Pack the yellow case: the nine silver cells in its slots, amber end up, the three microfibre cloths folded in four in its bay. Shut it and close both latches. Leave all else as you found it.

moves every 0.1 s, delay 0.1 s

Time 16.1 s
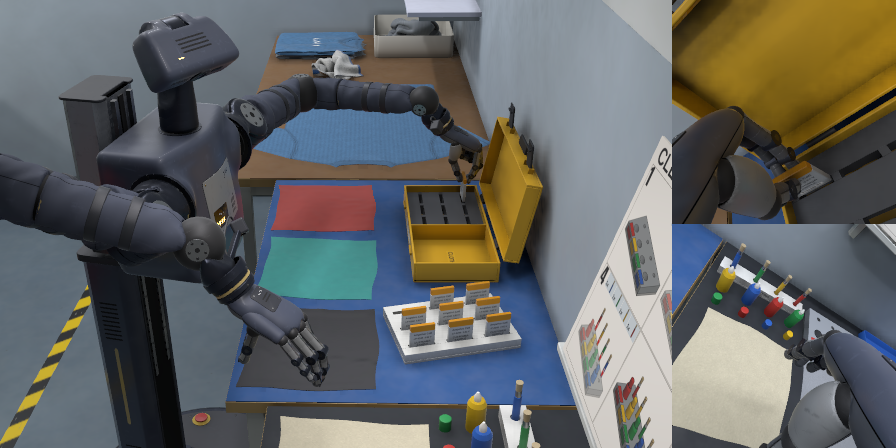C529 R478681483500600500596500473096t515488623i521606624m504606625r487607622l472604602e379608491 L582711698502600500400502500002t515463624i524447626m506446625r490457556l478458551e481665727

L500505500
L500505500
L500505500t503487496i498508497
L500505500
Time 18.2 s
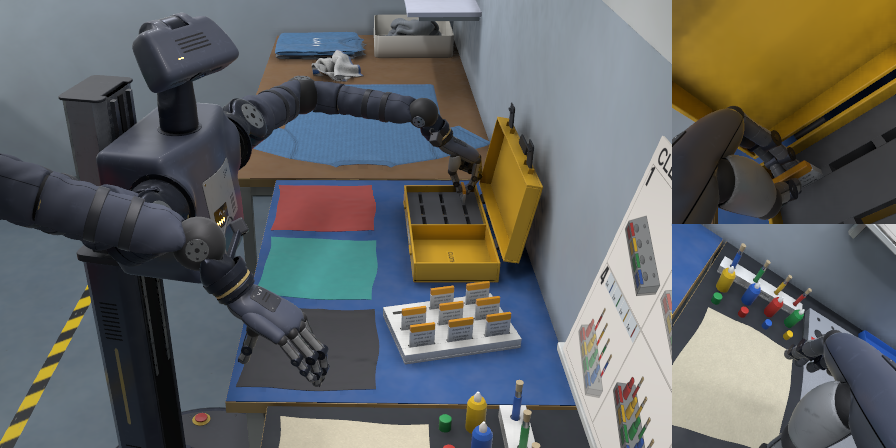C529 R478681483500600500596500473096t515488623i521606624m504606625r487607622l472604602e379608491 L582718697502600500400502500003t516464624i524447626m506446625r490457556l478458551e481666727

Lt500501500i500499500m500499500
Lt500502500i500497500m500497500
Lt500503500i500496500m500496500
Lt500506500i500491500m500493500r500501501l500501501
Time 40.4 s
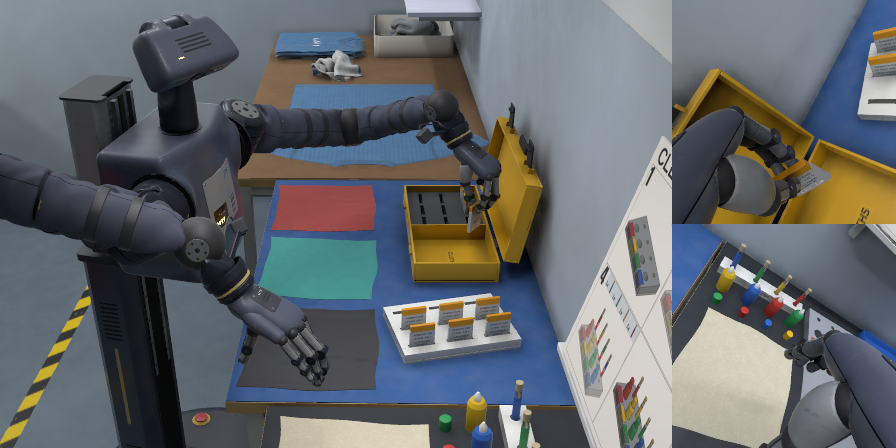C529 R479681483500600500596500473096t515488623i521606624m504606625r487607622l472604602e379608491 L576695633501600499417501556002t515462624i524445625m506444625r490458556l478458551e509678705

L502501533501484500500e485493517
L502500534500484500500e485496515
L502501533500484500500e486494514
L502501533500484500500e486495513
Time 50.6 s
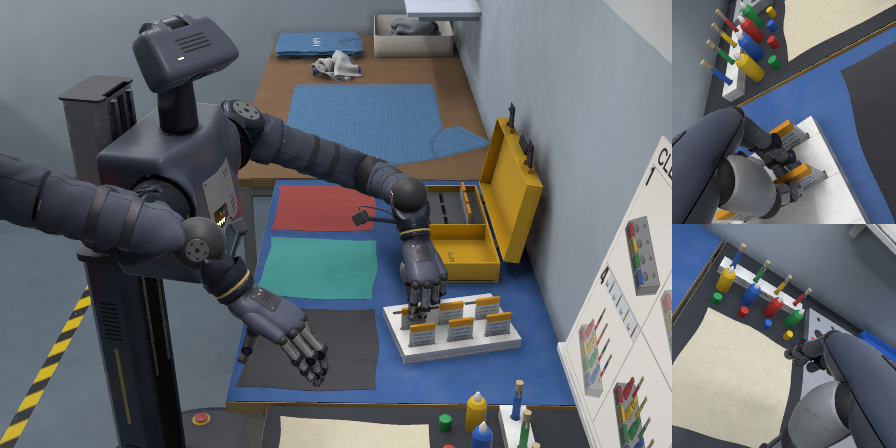C529 R478681483500600500596500473096t515488623i521606624m504606625r487607622l472604602e379608491 L537718566500600500478500598004t515465625i524447626m507446625r490460566l479461559e522694666

Li499505498r500500497l501500497
Li499507498m500506498r500500497
Lr500500497l501500498
Lt501488496r500500497l500500498
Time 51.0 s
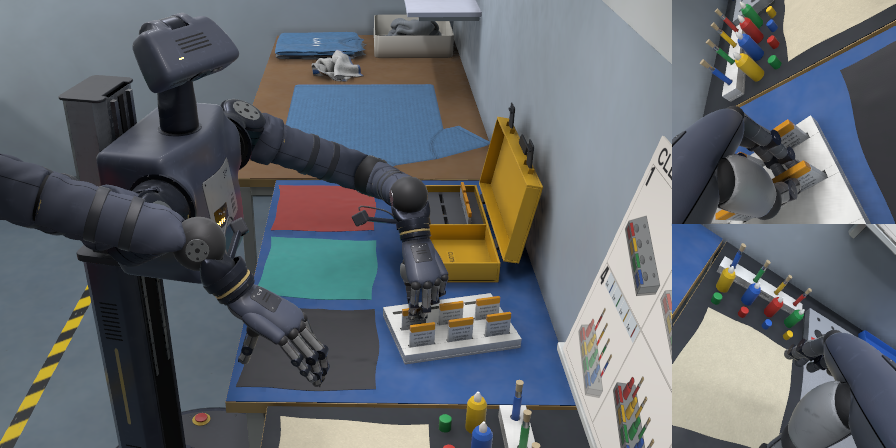C529 R478681483500600500596500473096t515488623i521606624m504606625r487607622l472604602e379608491 L537719566500600500478500598003t515463624i524446626m506445625r490460562l479461556e522694666

L500499500
L500492500m499506497r500500497l500500498
L500484500
L500475500r500499498l500499498
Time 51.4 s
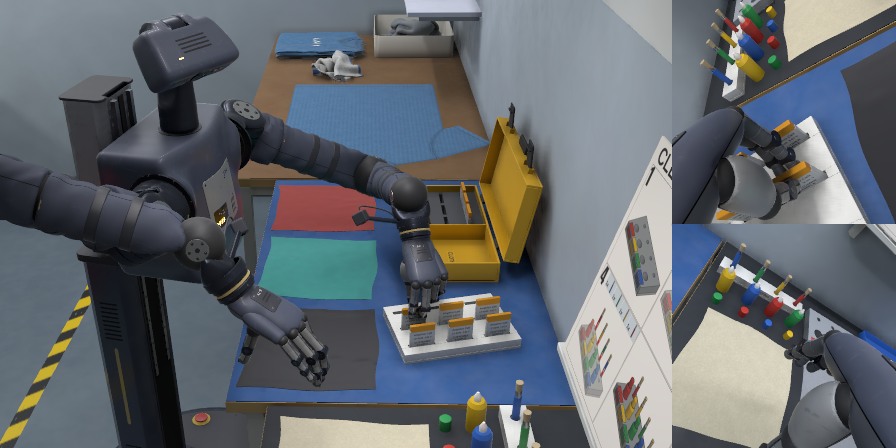C529 R479681483500600500596500473096t515488623i521606624m504606625r487607622l472604602e379608491 L537716566500600500478500598003t515463624i524446626m507446625r491460559l479460554e522692665

L500468501
L500462502
L500459505500498500500r499499499l500499499
L503466517500495500500
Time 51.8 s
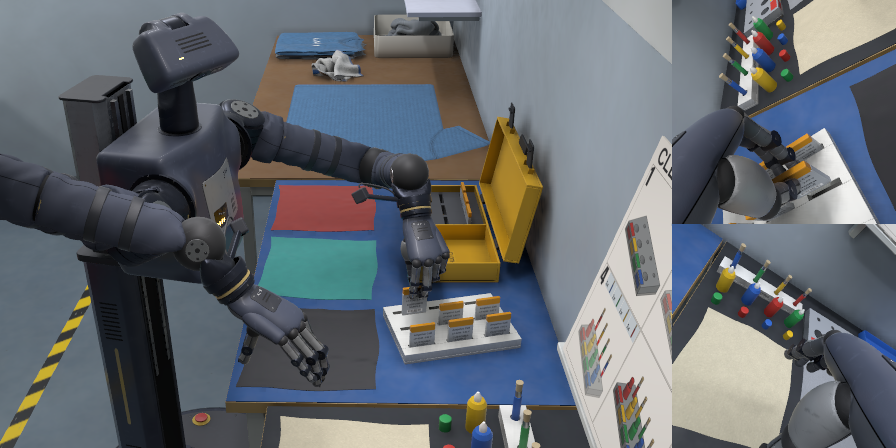C529 R478681483500600500596500473096t515488623i521606624m504606625r487607622l472604602e379608491 L537702567500600500478500598003t515463624i524446626m506446625r491459557l479459552e526685664

L506477530500491500500
L508489540500489500500r500499499l500499499
L508497544500488500500
L508501544500487501500e486497539
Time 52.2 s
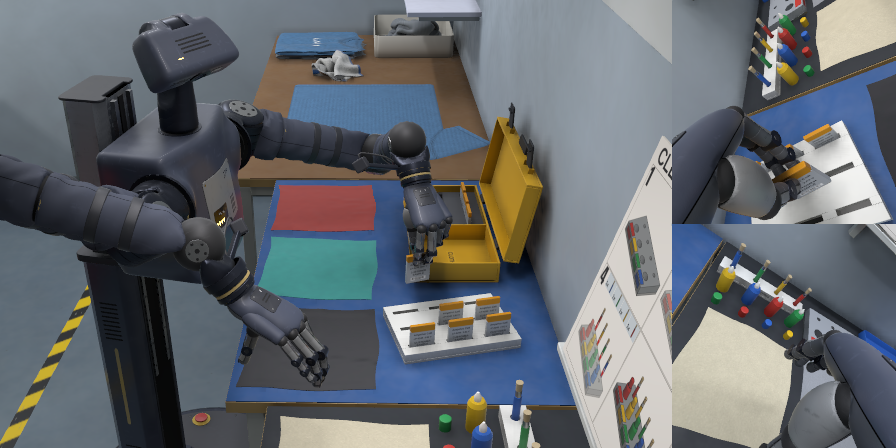C529 R478681483500600500596500473096t515488623i521606624m504606625r487607622l472604602e379608491 L540694580500600499465501594003t515463624i524446626m506446625r490458556l478458551e524682676

L509501543501487501500e485494538
L509501543501487500500
L508501544500487500500
L508501544500488500500
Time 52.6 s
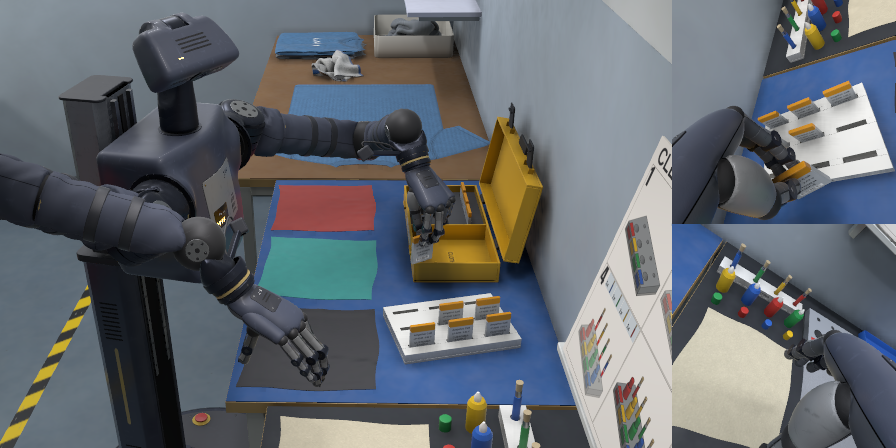C529 R478681483500600500596500473096t515488623i521606624m504606625r487607622l472604602e379608491 L545694599500600500447500585003t515463624i524446626m506446625r490458556l478458551e517681693

L509501544501488500500
L509500544501487500500
L508500544500487500500
L508501544500487500500
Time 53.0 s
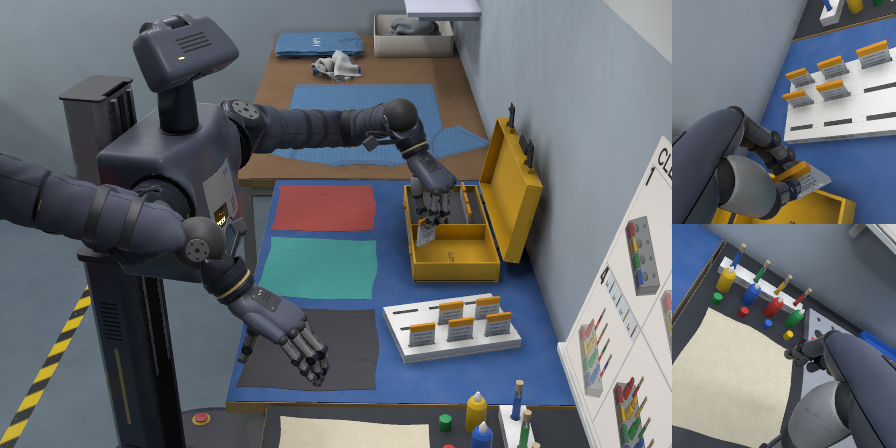C529 R479681483500600500596500473096t515488623i521606624m504606625r487607622l472604602e379608491 L549694618500600500432500573003t515463624i524446626m506446625r490458556l478458551e506678707

L508501544500487500500
L509501543501488500500
L509501544501488500500
L509501544500487500500
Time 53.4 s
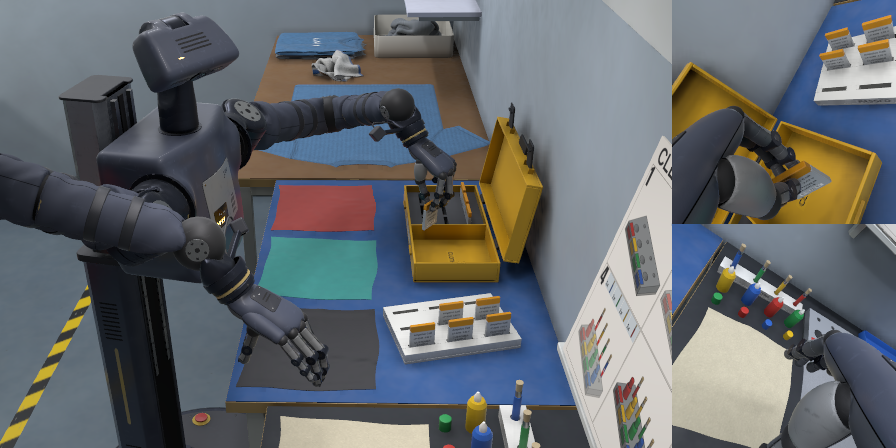C529 R478681483500600500596500473096t515488623i521606624m504606625r487607622l472604602e379608491 L554695639500600500418500557002t515463624i524446626m506446625r490458556l478458551e495672719

L508500544500487500500
L508500544500487500500
L509500544500487500500
L508501543501487500500
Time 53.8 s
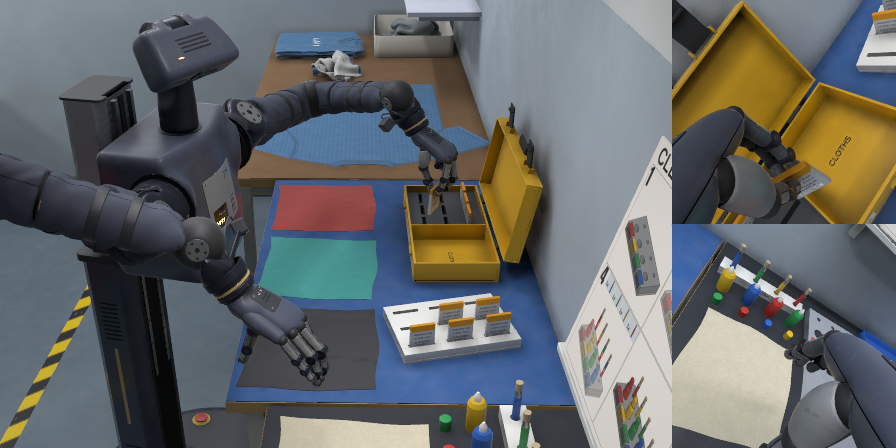C529 R478681483500600500596500473096t515488623i521606624m504606625r487607622l472604602e379608491 L558695656500600500409501543002t515463624i524446626m506446625r490458556l478458551e484665726

L508501543501487500500
L509501544500487500500
L509501544500487499500
L508501544500487499500
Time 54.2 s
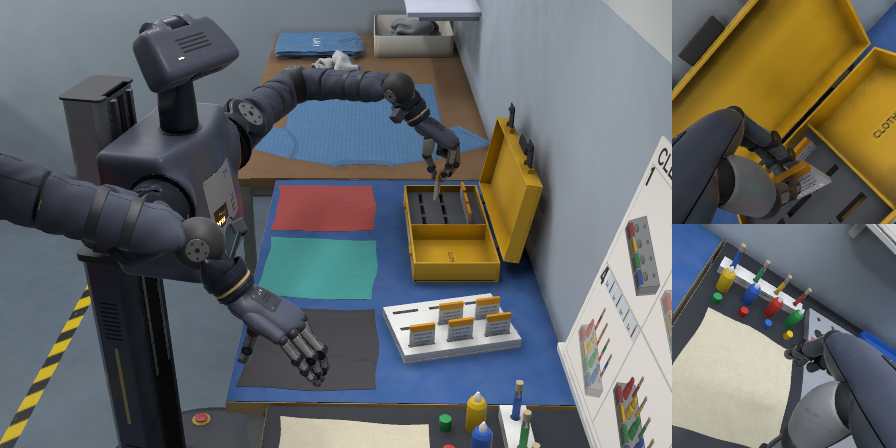C529 R478681483500600500596500473096t515488623i521606624m504606625r487607622l472604602e379608491 L563696675500600500403500524002t515463624i524446626m506446625r490458556l478458551e475657730

L508501544500487500500
L508504543501488500500
L508510539501489500500
L505520526500492500500
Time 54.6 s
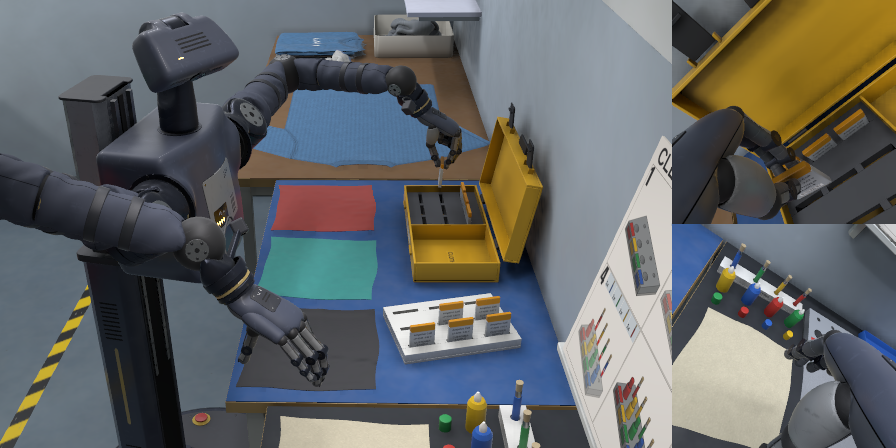C529 R478681483500600500596500473096t515488623i521606624m504606625r487607622l472604602e379608491 L568698695501600500400501504002t515463624i524446626m506446625r490458556l478458551e471653731

L502527513500496500500
L500526504
L500519500
L500510499
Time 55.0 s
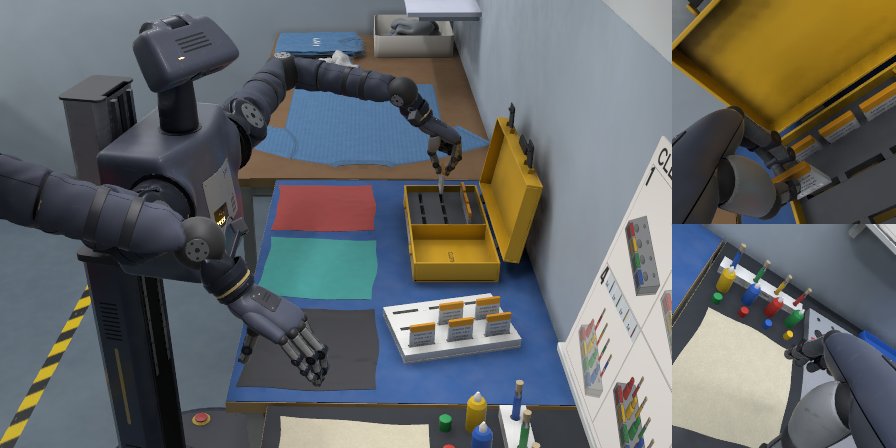C529 R479681483500600500596500473096t515488623i521606624m504606625r487607622l472604602e379608491 L568708698500600500400500500002t515463624i524446626m506446625r490458556l478458551e470653732

hold
hold
hold
L500501500500500498500
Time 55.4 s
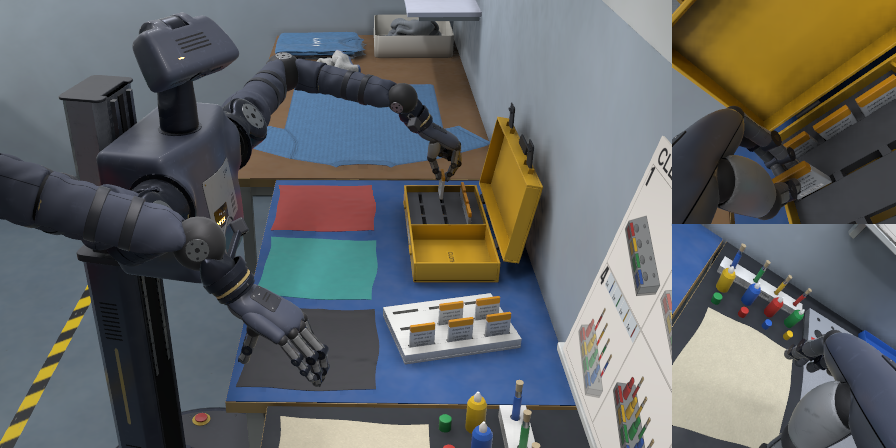C529 R478681483500600500596500473096t515488623i521606624m504606625r487607622l472604602e379608491 L568709698501600500400501501002t515463624i524446626m506446625r490458556l478458551e471653732

L500503500500500495500
L499504499500500495500
L499504499
L499505500
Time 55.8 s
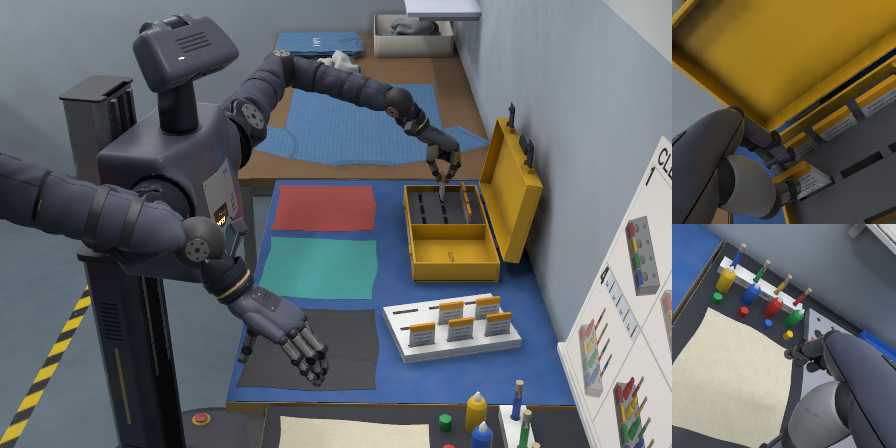C529 R478681483500600500596500473096t515488623i521606624m504606625r487607622l472604602e379608491 L568711698506600500400506500002t515463624i524446626m506446625r490458556l478458551e469651732

L500506500
L500505500
L500505499
L500505500
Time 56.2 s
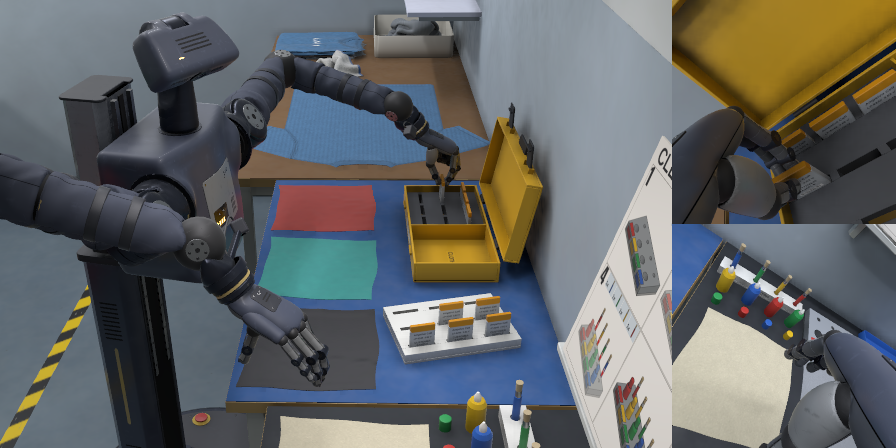C529 R478681483500600500596500473096t515488623i521606624m504606625r487607622l472604602e379608491 L568714698506600500400506501002t515463624i524446626m506446625r490458556l478458551e469651732

L500505500
L500505500
L500505500t501489496i498508497r500499500
L500505500
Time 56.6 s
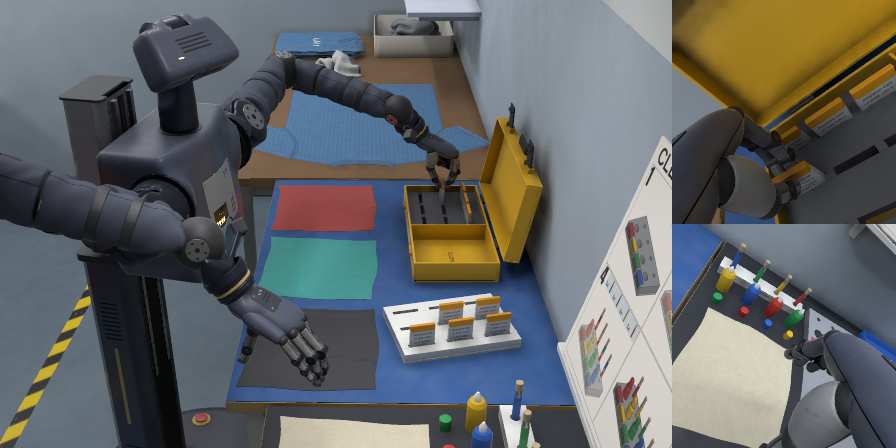C529 R478681483500600500596500473096t515488623i521606624m504606625r487607622l472604602e379608491 L568716698506600500400506501003t515464624i524447626m506446625r490457556l478458551e470652732

L500505500
L500505500
L500505500
L500504500
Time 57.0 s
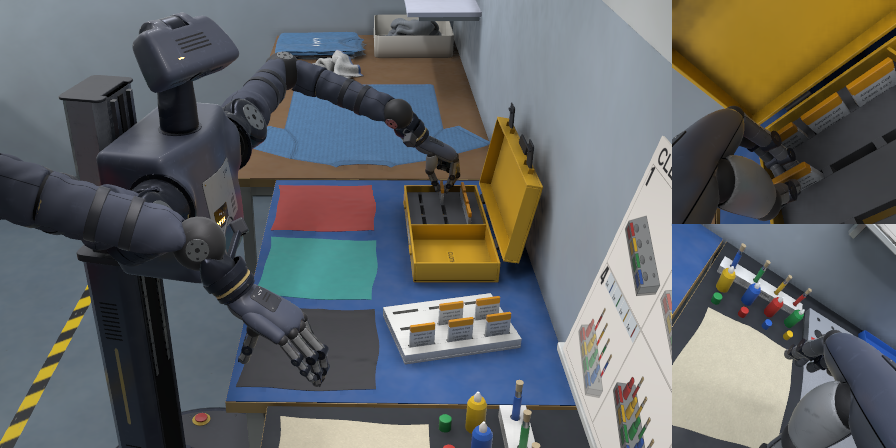C529 R478681483500600500596500473096t515488623i521606624m504606625r487607622l472604602e379608491 L568718698506600500400506501003t515464624i524447626m506446625r490457556l478458551e470652732

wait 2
Lt501491497i499505498m500504498
Lt500497499i500502499m500501499
Lt500501500i500499500m500499500
Lt500502500i500498500m500498500
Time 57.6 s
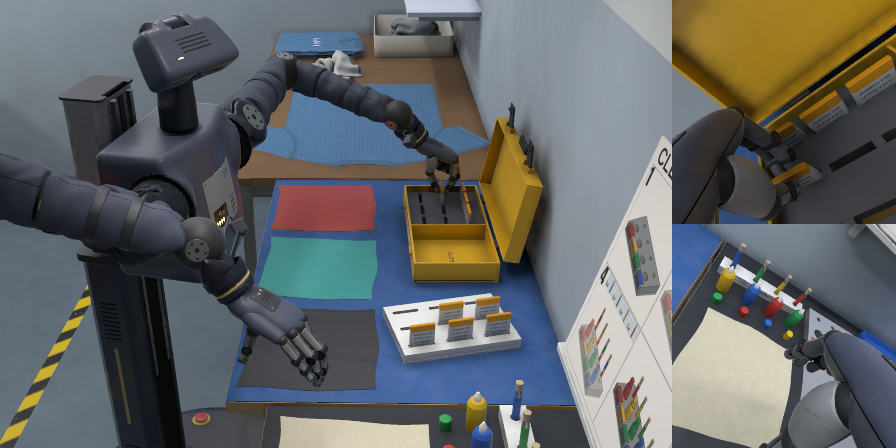C529 R478681483500600500596500473096t515488623i521606624m504606625r487607622l472604602e379608491 L568718698506600500400506501004t514465624i524447625m506445625r490457556l478458551e470652732

Lt500503500i500497500m500497500
Lt500504500i500496500m500496500
Lt500510500i500486500m500488500r500502503l501502502
Lt501507500r500502506l500501503
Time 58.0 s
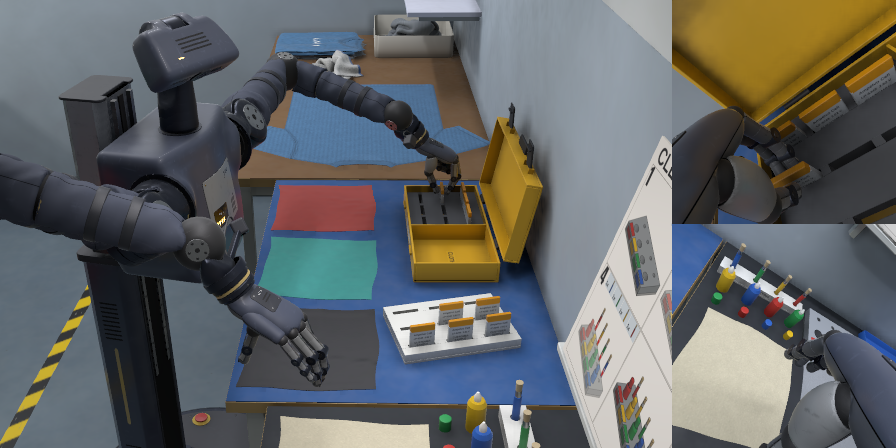C529 R478681483500600500596500473096t515488623i521606624m504606625r487607622l472604602e379608491 L568718698506600500400506501020t514472624i524437626m507437625r490458557l478459552e470652732

Li500491500r500501504l501502506
Lr500501503l500501503
Lr500500502
Ll500500502
Lr500500502l500500503
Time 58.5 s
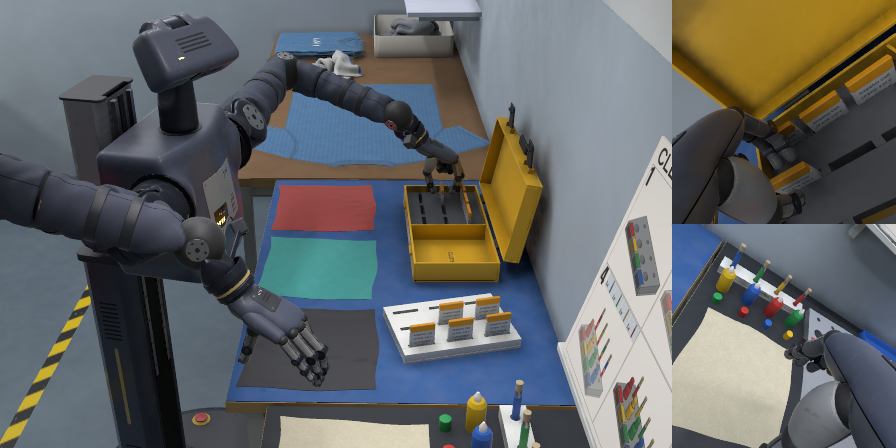C529 R478681483500600500596500473096t515488623i521606624m504606625r487607622l472604602e379608491 L568718698506600500400506501028t515475624i524432626m507432625r490459562l478460556e470652732

Lr500500502l500500502
Lr500500502l500500502
L500499500r500500502
L500493500
L500485500r500501501l501501501
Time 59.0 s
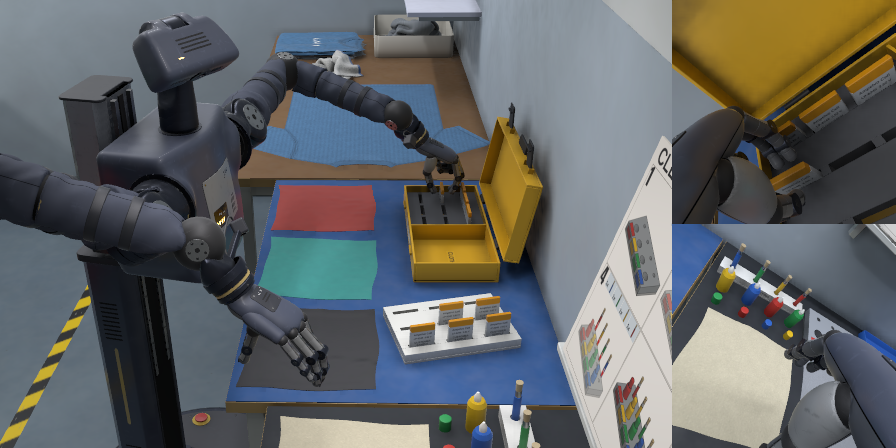C529 R479681483500600500596500473096t515488623i521606624m504606625r487607622l472604602e379608491 L568717698506600500400506501028t515475624i524432626m507432625r490459565l478460559e470652732

L499476499
L499470496500501500500
L499472485500505500500
L499478472500509500500
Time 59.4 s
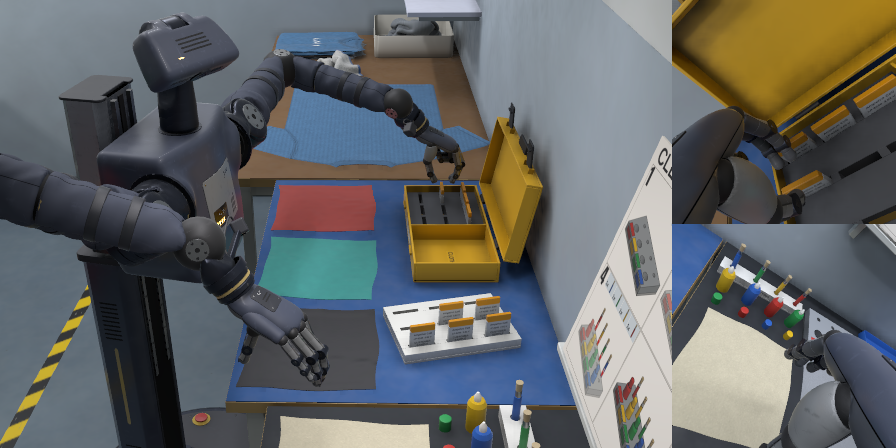C529 R478681483500600500596500473096t515488623i521606624m504606625r487607622l472604602e379608491 L568707697506600500400506502028t515475624i524432626m507432625r490460566l479461560e469651732

L498487462500511501500
L498496458500512501500
L498500456500513501500
L497500457501513500500
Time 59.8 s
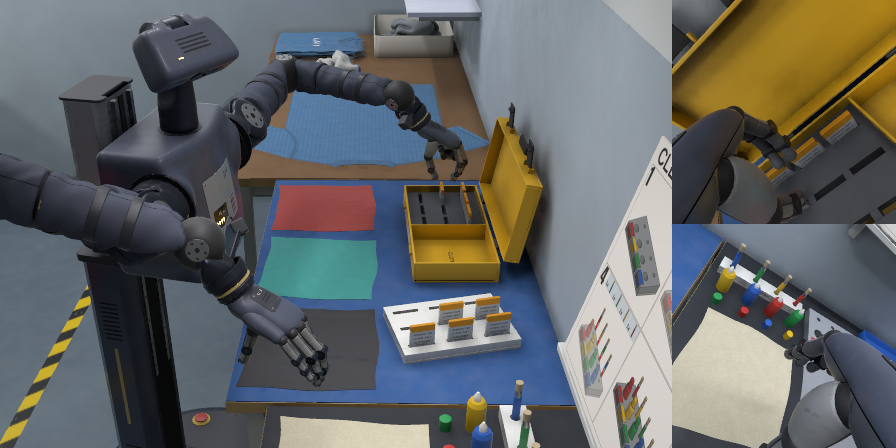C529 R478681483500600500596500473096t515488623i521606624m504606625r487607622l472604602e379608491 L566703678505600499402505521028t515475624i524432626m507432625r490460566l479461560e475657730

L497500457501513500500
L497500457500513501500e523520491
L498500456500514501500
L498500456500514500500
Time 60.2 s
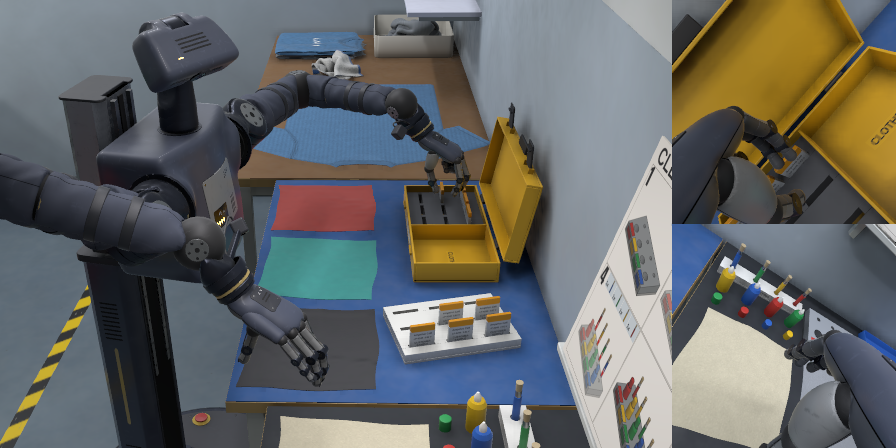C529 R478681483500600500596500473096t515488623i521606624m504606625r487607622l472604602e379608491 L565703662504600499407504537028t515475624i524432626m507432625r490460566l479461560e484666726

L497501457500513501500
L497500457500513501500
L498500457500513500500
L498500457500513500500
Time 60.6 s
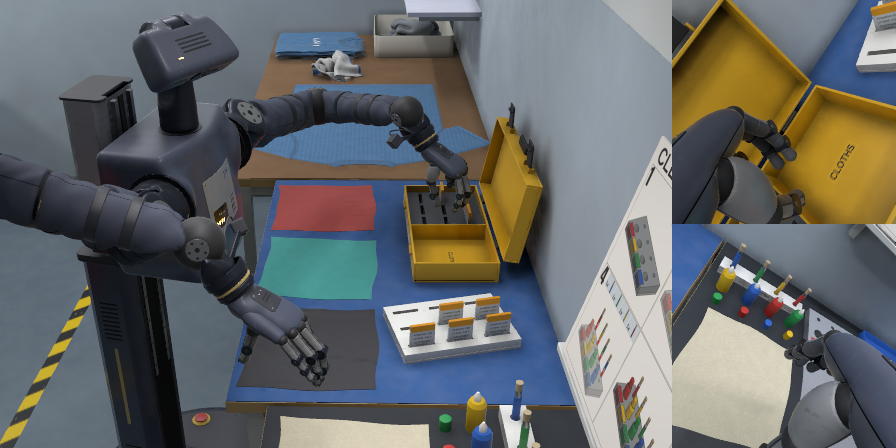C529 R478681483500600500596500473096t515488623i521606624m504606625r487607622l472604602e379608491 L563703643503600499417503555028t515475624i524432626m507432625r490460566l479461560e495675718

L498500457500513501500
L497500456500513501500
L497500456500513500500e526509473
L498500457500513500500e525506473
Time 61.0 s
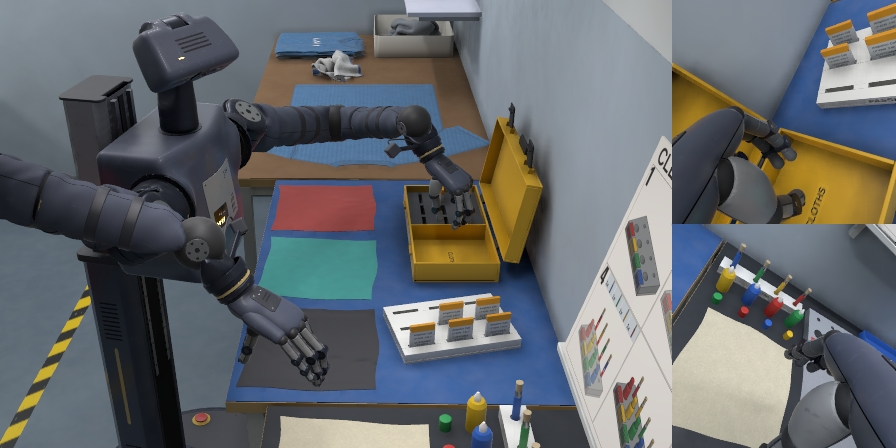C529 R479681483500600500596500473096t515488623i521606624m504606625r487607622l472604602e379608491 L561703622502600499431503572028t515475624i524432626m507432625r490460566l479461560e506681707

L498500457500513500500
L497500457500513501500
L497500457500513501500
L498499457500513500500
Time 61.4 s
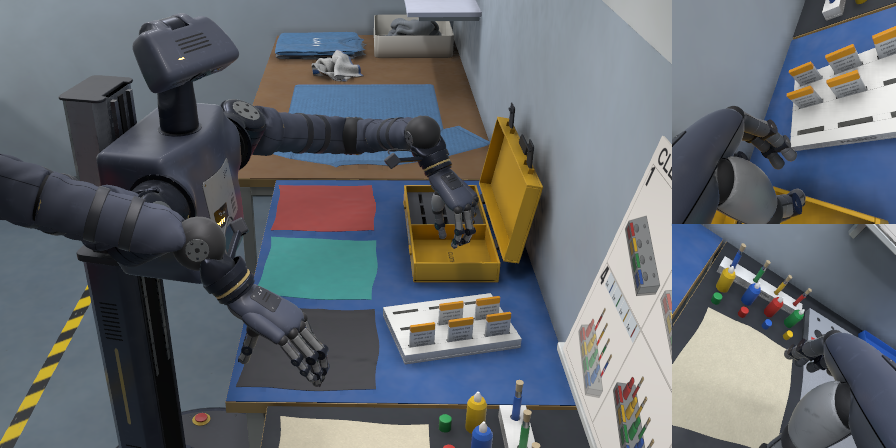C529 R478681483500600500596500473096t515488623i521606624m504606625r487607622l472604602e379608491 L559703605501600499444501583028t515475624i524432626m507432625r490460566l479461560e516683693

L497500457500513500500
L497499457500513500500
L497500456500513500500
L498501457500512500500
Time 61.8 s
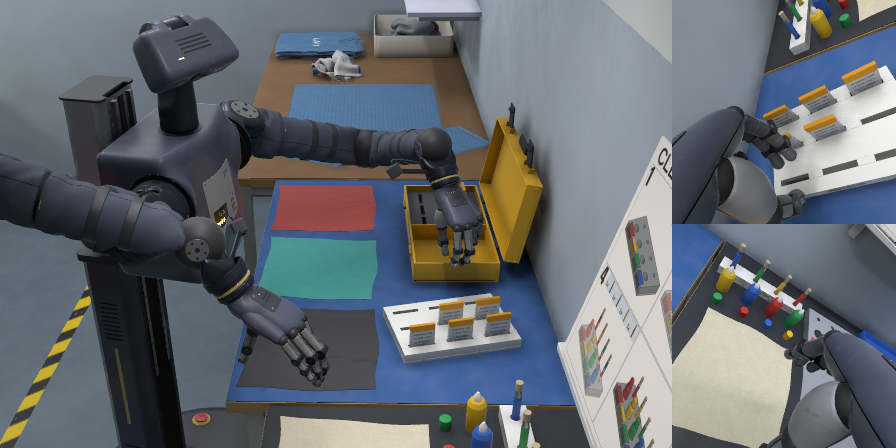C529 R478681483500600500596500473096t515488623i521606624m504606625r487607622l472604602e379608491 L557703587501600499462501592028t515475624i524432626m507432625r490460566l479461560e523684676

L498510461500512500500
L498518467500510500500
L498526480500506500500
L499529492
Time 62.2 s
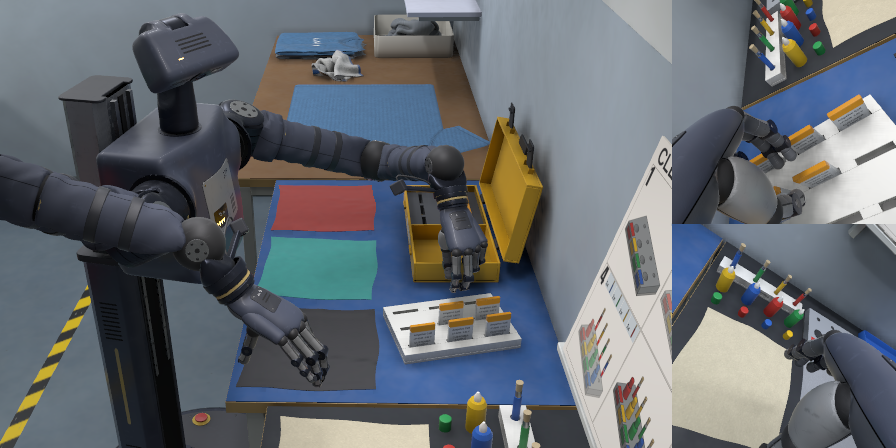C529 R478681483500600500596500473096t515488623i521606624m504606625r487607622l472604602e379608491 L555710570500600500478500597028t515475624i524432626m507432625r490460566l479461560e525687664

L500526499499500500500
L500519501
L500510501
L500504500
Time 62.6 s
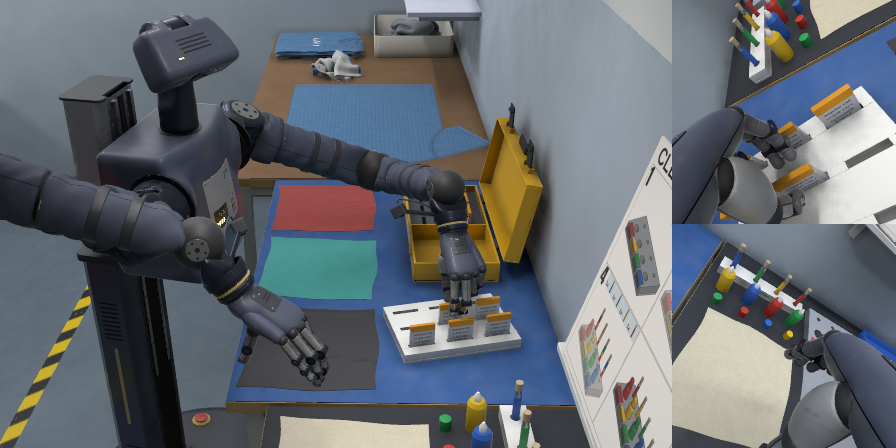C529 R478681483500600500596500473096t515488623i521606624m504606625r487607622l472604602e379608491 L555718570500600500478500598028t515475624i524432626m507432625r490460566l479461560e523691665

hold
hold
Lt500497500i500505500m500504500
Lt500496500m500505500
L500499500i500506500m500505500
